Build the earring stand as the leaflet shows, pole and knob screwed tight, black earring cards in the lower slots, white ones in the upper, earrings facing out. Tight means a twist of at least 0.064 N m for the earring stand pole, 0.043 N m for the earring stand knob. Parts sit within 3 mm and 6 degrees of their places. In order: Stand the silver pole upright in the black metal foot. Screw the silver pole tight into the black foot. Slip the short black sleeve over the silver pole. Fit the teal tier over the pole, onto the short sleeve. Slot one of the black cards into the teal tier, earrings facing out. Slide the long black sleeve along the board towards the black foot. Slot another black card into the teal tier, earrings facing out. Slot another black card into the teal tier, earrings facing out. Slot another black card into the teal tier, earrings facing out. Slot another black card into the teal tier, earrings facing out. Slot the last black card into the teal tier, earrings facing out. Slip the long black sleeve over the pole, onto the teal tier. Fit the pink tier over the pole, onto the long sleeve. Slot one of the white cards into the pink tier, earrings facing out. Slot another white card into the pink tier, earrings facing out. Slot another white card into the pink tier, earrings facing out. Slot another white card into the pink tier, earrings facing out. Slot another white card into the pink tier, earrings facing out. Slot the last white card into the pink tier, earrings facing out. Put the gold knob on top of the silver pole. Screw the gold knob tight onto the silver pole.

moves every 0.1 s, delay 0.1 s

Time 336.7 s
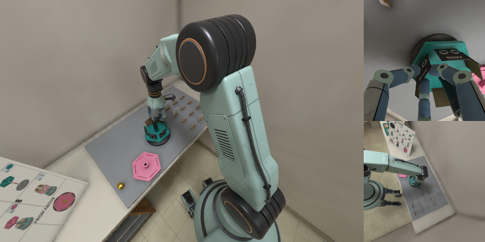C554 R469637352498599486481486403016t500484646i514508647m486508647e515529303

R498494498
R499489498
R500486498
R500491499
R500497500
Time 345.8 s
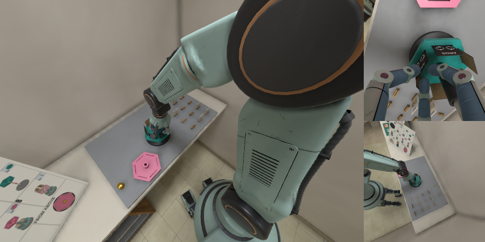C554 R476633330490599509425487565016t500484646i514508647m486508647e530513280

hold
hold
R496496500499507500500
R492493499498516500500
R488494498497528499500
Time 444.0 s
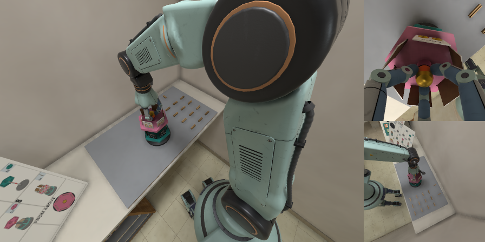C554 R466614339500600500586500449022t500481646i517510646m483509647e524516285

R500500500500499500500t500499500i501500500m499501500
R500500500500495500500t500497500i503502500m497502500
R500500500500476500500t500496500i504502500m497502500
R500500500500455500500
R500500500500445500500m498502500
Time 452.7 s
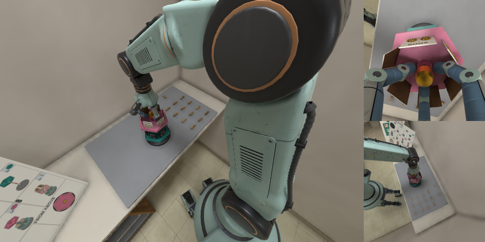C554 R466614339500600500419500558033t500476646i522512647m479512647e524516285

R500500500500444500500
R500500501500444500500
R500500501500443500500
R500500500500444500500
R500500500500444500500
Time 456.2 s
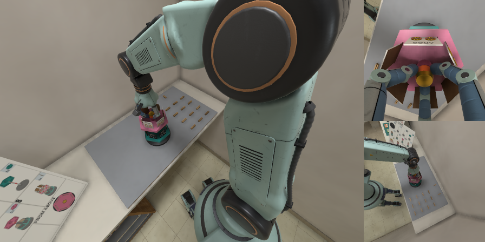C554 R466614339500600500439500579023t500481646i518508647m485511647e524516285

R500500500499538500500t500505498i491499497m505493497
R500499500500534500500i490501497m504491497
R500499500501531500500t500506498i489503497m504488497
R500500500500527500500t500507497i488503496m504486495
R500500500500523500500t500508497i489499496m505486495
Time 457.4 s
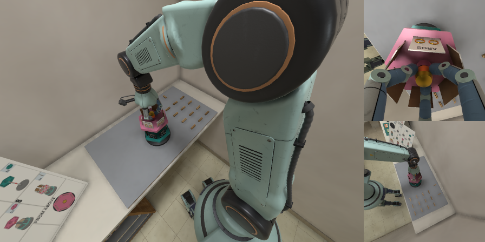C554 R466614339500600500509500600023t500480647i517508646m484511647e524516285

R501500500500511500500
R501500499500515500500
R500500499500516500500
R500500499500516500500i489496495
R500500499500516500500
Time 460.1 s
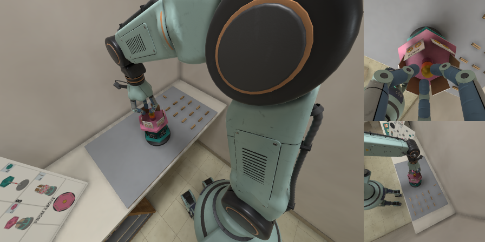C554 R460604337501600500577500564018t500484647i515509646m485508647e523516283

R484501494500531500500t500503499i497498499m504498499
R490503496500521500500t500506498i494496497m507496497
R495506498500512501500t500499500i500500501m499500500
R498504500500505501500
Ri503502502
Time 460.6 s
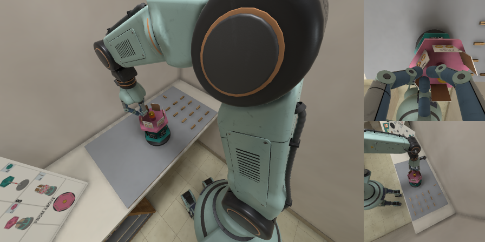C554 R456606335500600500594500534012t500486646i512507646m488506645e520517284

R500500500
hold
R500501500
R500505500
R500509500
R500510500
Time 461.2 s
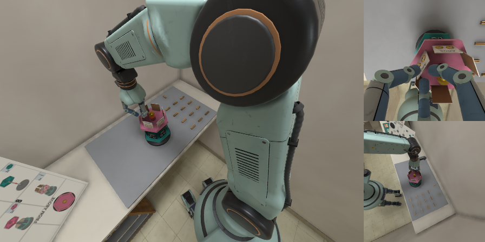C554 R456608335500600500594500534016t500484646i514508646m486508646e520517285

R500509500
R499506499
R498503498
R497502499
R496501500
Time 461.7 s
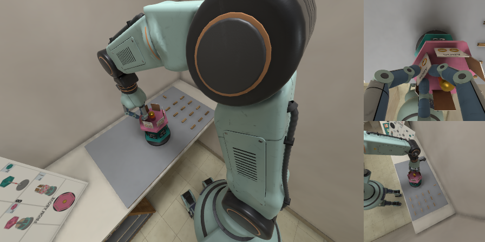C554 R455611335500600500594500534016t500484646i514508646m486508646e519518285

R496500499
R497500498
R498500499
R499499500
R501497500
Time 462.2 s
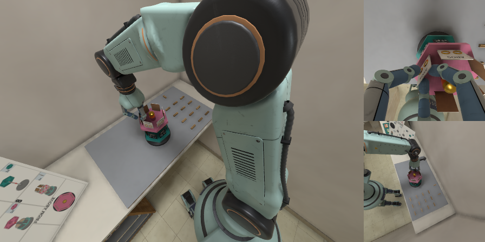C554 R453611335500600500594500534016t500484646i514508646m486508646e518518285

R502495500
R502490500
R501486501
R501490500
hold
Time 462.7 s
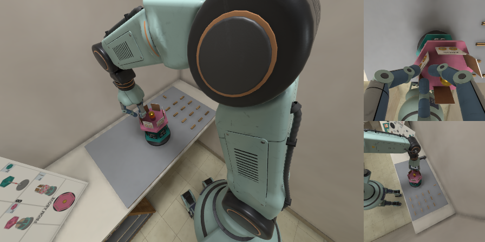C554 R454606335500600500594500534016t500484646i514508646m486508646e520517284

R500500500
hold
R500499500500499500500
R503497500500493500500
R506494499500484500500
R510495498500472500500
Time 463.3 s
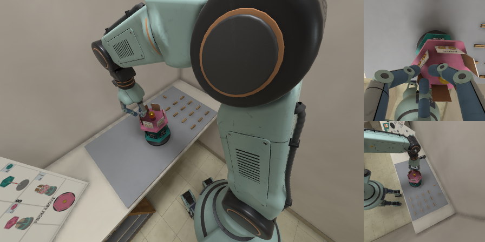C554 R456605335500600500589500545016t500484646i514508646m486508646e521517284

R513498497500463500500
R515499497500458500500
R516499498500457500500
R516498498500456500500
R516498497500456499500
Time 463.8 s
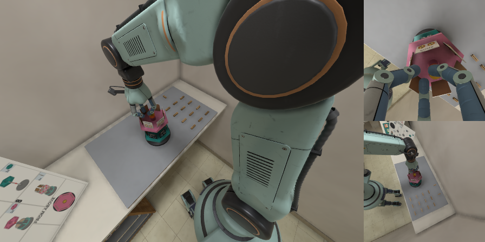C554 R464604333500600500533500595016t500484646i514508646m486508646e527514280

R515499497500456499500
R515500498500456500500
R515499498500456500500
R515498497500457500500
R514499497500462499500
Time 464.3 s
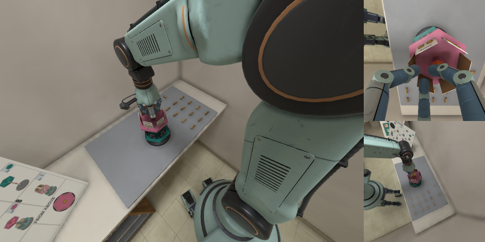C554 R472603332500600500452500588016t500484646i514508646m486508646e532512276

R512501498500468499500
R508505499500478500500
R504508500500488500500
R501506500500494500500
hold
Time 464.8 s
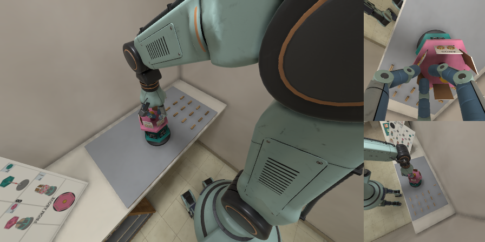C554 R476606331500600500424500565016t500484646i514508646m486508646e534511275

hold
R502505498
R503510496
R502511497
R500509499
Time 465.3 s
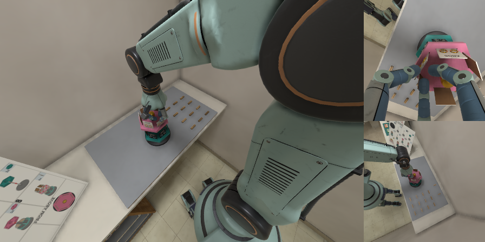C554 R476609330500600500424500565016t500484646i514508646m486508646e534511275

R498507502
R496504505
R495501505
R496500504
R497500504
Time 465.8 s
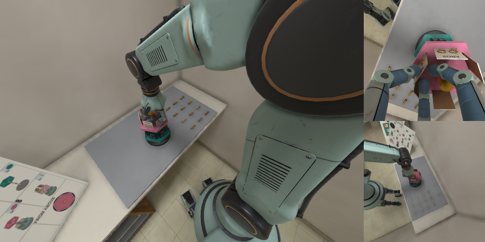C554 R475611332500600500424500565016t500484646i514508646m486508646e532512277

R497500503
hold
R500500500
R502500497
R503500495
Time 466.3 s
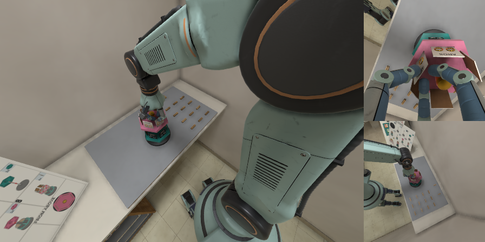C554 R474611332500600500424500565016t500484646i514508646m486508646e531512278

R504500495
R504500497
R503500499
R503500499
hold
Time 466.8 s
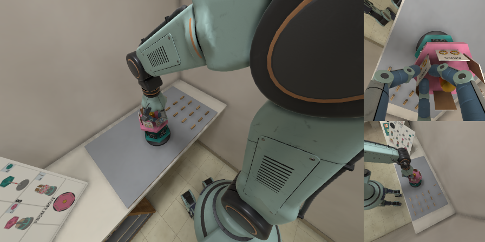C554 R476611331500600500424500565016t500484646i514508646m486508646e533512276

hold
R499498501
R498494501
R498489501
R498486501
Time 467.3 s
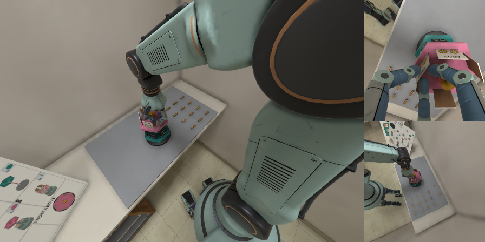C554 R476608331500600500424500565016t500484646i514508646m486508646e533511276

R499490500
hold
hold
hold
R499497503500492500500
R498495506500483500500
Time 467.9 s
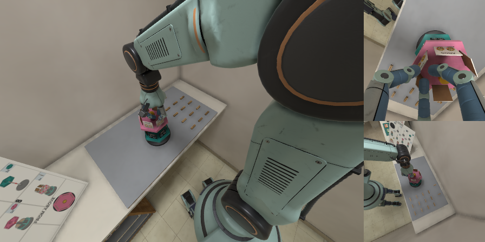C554 R475606331500600500422500563016t500484646i514508646m486508646e534511275

R497496510500472500500
R496498514500463500500
R495499515500459500500
R495500515501457500500
R495500515501456500500
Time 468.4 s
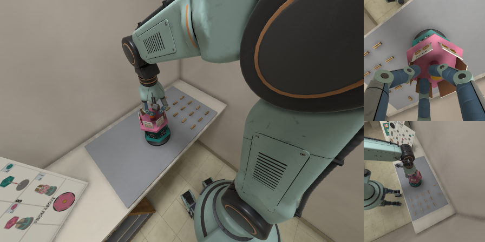C554 R473604338500600499400500505016t500484646i514508646m486508646e530513280

R495499515500457500500
R495499516500456500500
R495500516501455500500
R495500515501456500500
R495500514500458500500
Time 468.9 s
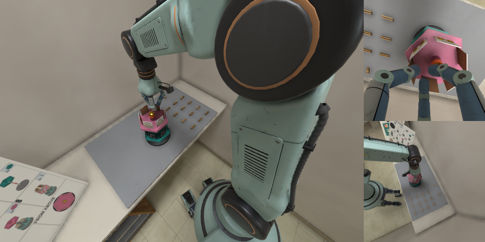C554 R470604346500600500429500429016t500484646i514508646m486508646e526516285

R496501514500462500500
R497502512500468500500
R498505507501478500500
R498507503501488500500
R499505501500495500500
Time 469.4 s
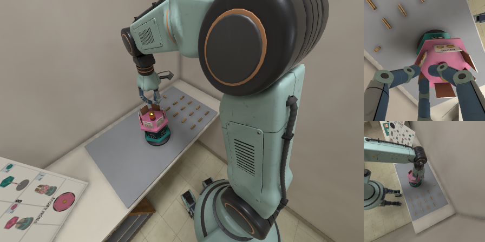C554 R469605352501600500480500402016t500484646i514508646m486508646e523518289

hold
hold
hold
R500505500
R500509500
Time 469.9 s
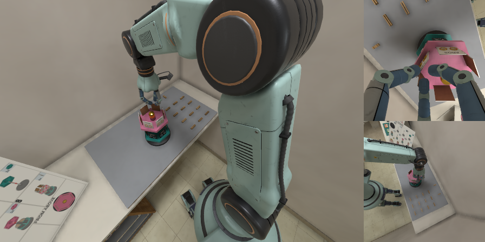C554 R468607352501600499482500402016t500484646i514508646m486508646e522519290

R500510500
R500509500
R499507498
R499504496
R499501494
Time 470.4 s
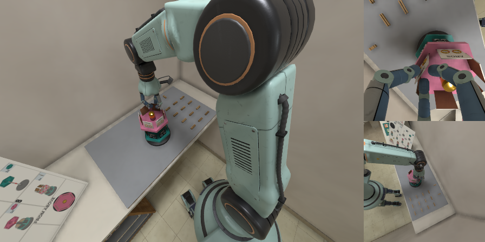C554 R468611351501600499482500402016t500484646i514508646m486508646e522519290

R499500494
R500500495
R501500497
R500500498
R500500500
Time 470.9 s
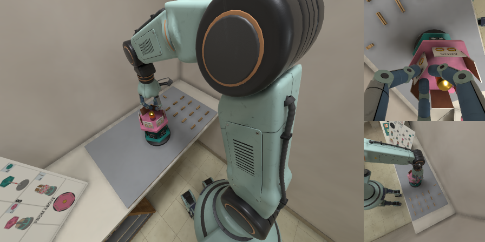C554 R468611349501600499482500402016t500484646i514508646m486508646e522518289

R500500503
R500500506
R501500506
R502500505
R501500504
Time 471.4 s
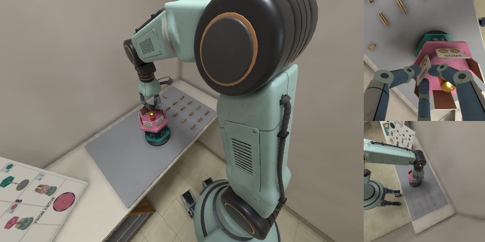C554 R468611351501600499482499402016t500484646i514508646m486508646e522519290

R499500503
hold
hold
R500498499
R500494498
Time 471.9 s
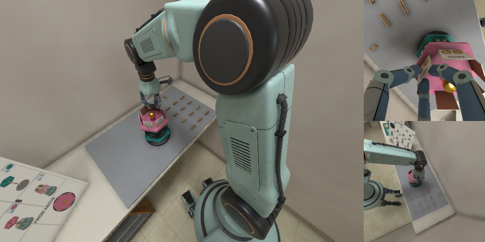C554 R468611352501600499482500402016t500484646i514508646m486508646e522519291

R500489498
R500486498
R500491499
hold
hold
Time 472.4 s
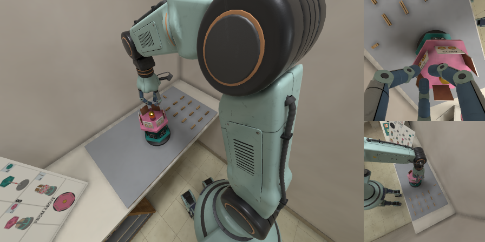C554 R468606351501600499482500402016t500484646i514508646m486508646e523518289

R500500500
R501498499t500494500i506503500m495504500
R506491498t500482500i516509500m485510500
R514483497t500479500i519511500m482511500
R527472493
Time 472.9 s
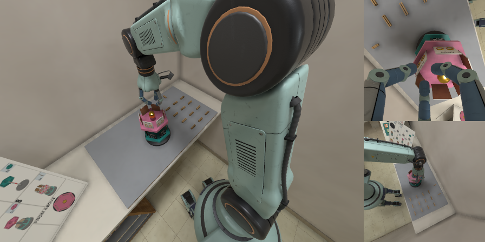C554 R471602351501600500482500402042t500470647i525514647m475515646e525517287

R537466490i508505500
R538466489
R534469491
R524480494
R516488496
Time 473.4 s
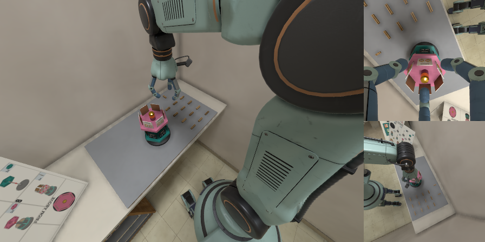C554 R489586346500600500482500402059t500462647i533519647m468519646e537511275

R508495498
hold
hold
hold
hold
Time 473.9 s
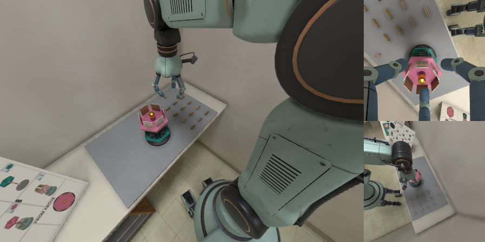C554 R491585346501600499482499402059t500462647i533519647m467519646e538510274

hold
hold
hold
hold
hold
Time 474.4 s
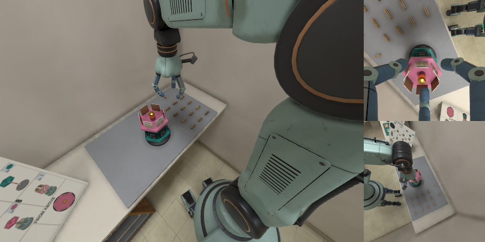C554 R491585346501600499482499402059t500462647i533519647m467519646e538510274

hold
hold
hold
hold
hold
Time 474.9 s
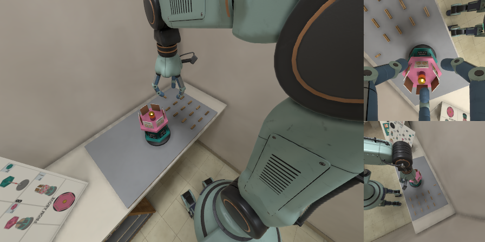C554 R491585346501600499482499402059t500462647i533519647m467519646e538510274

done
